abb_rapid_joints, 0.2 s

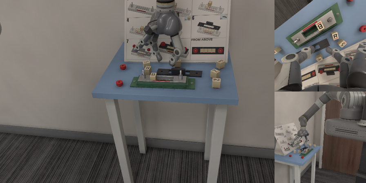R joints 49 72 39 85 -68 50 -70, 618 -219 71, 1 4 -100, 36 93 4, 36, tips 0 -31 176, 30 122 159, 0 29 179, -30 125 157. Torso joints 922. Base. Camera -114 -489 477, 72 40 -57, 42 -90 -11
MoveAbsJ [49.0,72.4,38.7,85.3,-68.4,50.2,-70.4], vmax, fine, tool0;
g_MoveTo 36.3;
Set_thumb [0.0,-30.8,175.9];
Set_index [30.3,122.5,159.0];
Set_middle [0.0,28.8,178.5];
Set_ring [-30.3,124.9,156.8];
Set_torso [921.5];
Set_base [0.0,0.0,0.0];

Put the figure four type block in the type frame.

MoveAbsJ [48.3,75.4,41.1,79.1,-70.5,55.4,-92.8], vmax, fine, tool0;
Set_thumb [0.0,-30.6,175.9];
Set_index [30.3,124.9,156.7];
Set_middle [0.0,28.9,178.5];
Set_ring [-30.3,124.9,157.0];
Set_base [0.1,0.0,0.0];
